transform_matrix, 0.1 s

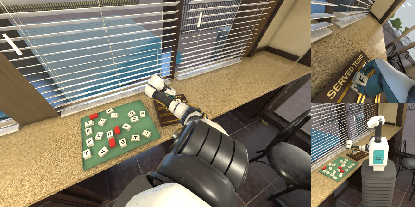R 315 -651 63, 0 0 -100, -55 -83 0, 29, tips 15 25 124, 23 69 125, 6 69 125, -10 42 56, -22 41 51. Base. Head -56 46. Camera 36 -73 676, 39 -57 -72, -83 -56 0
matrix: 0.832 -0.555 0.001 0.315 -0.555 -0.832 -0.002 -0.651 0.002 0.001 -1.000 0.063; gripper: 0.029; thumb: 0.015 0.025 0.124; index: 0.023 0.069 0.125; middle: 0.006 0.069 0.125; ring: -0.010 0.042 0.056; little: -0.022 0.041 0.051
base: 0.000 0.000 0.000
head: -0.978 0.800

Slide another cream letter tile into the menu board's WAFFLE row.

matrix: 0.791 -0.611 0.001 0.267 -0.611 -0.791 -0.001 -0.697 0.002 0.000 -1.000 0.063; gripper: 0.014; thumb: 0.017 0.041 0.120; index: 0.022 0.060 0.123; middle: 0.006 0.061 0.123; ring: -0.011 0.042 0.057; little: -0.021 0.041 0.052
head: -0.975 0.800
